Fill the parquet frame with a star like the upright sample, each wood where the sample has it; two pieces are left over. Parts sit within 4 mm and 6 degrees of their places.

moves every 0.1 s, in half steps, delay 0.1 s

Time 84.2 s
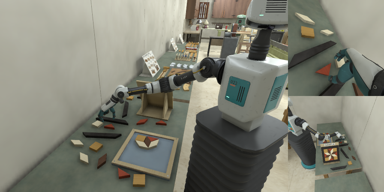C526 R440672503500600500406500465062t515508624i524585626m506585625r490540566l478539560e541607506

R504496498
hold
hold
R502526497t500503500i500499500m500499500
R500554496502498501500t500508500i500497500m500496500r500501498l501500498
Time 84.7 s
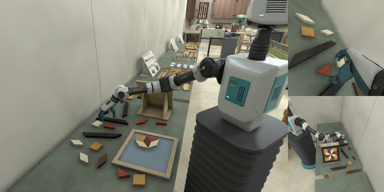C526 R441672503500600500406500465062t515508624i524585626m506585625r490540566l478539560e541607507

R501566494t500502500i500499500m500499500r500501500l501500500
R500552496t500498500r500500501
R502532497m500502500l500500501
R504514498t500498500
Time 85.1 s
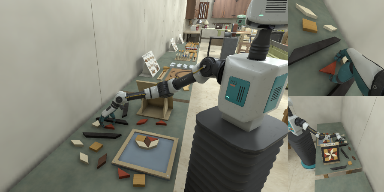C526 R440684503500600500407500464058t515510625i524584626m506584625r490540566l479539559e538612499

R504502498
R504496500500500500500
hold
R503494499
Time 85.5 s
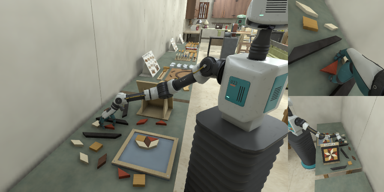C526 R440686503500600500407500464060t515509625i524584626m506584625r490540566l479539560e537613496

hold
hold
R506496497t500511500i500489500m500488500
R508496498t500504500i500498500m500498500r500500499
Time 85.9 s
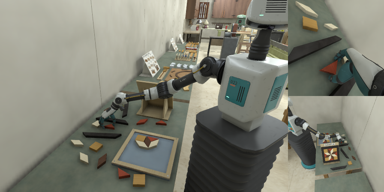C526 R440686503500600500407500464059t515510625i524583626m506584625r490540566l479539560e537613496

Rt500503500i500497500m500497500r499500500
R504494500t500504500i500495500m500495500
Rt500504500i500495500m500495500r500500501
R504494498t500504500i500495500m500495500r501500500
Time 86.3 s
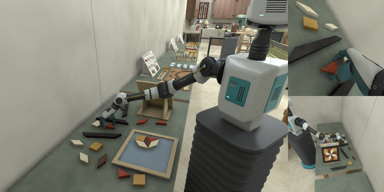C526 R441686503500600500407500464048t515515625i524578626m506578625r490540566l479539560e538613497

R504482498t500504499i499498499m500500499
R504468498t501510498i499495499m500498499r500500497l500500498
R504448493500502500500t501515497i499493498m500496498l501500497
R507436481500506500500t501513498i499493499m500495499r500500497
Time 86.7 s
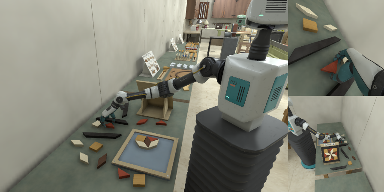C526 R441683503500600500407500464043t515518624i524576625m506575625r490540566l479539559e539612499

R513436450500514500500t501513498i498490499m500493499r500500497l501501497
R524446419500522500500r500500497
R539462402500528500500i498488498r500500497l500500498
R553476399500532500500t501510499i498491499m501498500r500500497l500500498
